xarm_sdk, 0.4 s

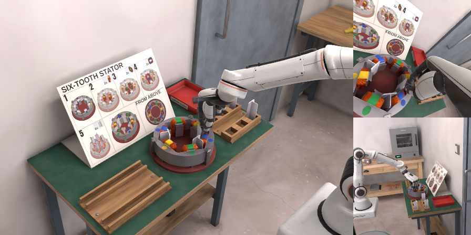R 590 83 95, -1 1 -100, 88 -48 -1, 0, tips 26 56 176, 29 81 176, 8 57 91, -14 53 84, -30 54 77. Base. Camera -103 924 961, 56 -56 -61, -68 -73 4
arm.set_servo_cartesian([590.5, 83.0, 94.8, -179.3, -0.1, 61.2])
arm.set_gripper_position(0)
arm.move_thumb(25.8, 55.8, 176.1)
arm.move_index(28.8, 81.0, 175.9)
arm.move_middle(7.5, 57.3, 91.1)
arm.move_ring(-13.9, 53.5, 84.2)
arm.move_little(-30.0, 53.7, 77.3)
base.move(0.0, 0.0, 0.0)

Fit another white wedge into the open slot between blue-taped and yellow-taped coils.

arm.set_servo_cartesian([590.4, 83.0, 101.9, -179.3, 0.0, 61.2])
arm.set_gripper_position(110)
arm.move_thumb(42.1, 30.2, 177.7)
arm.move_index(30.4, 84.0, 176.6)
arm.move_middle(7.5, 57.3, 91.0)
arm.move_ring(-14.4, 53.6, 83.7)
arm.move_little(-29.7, 54.0, 78.5)
base.move(0.1, 0.0, 0.0)
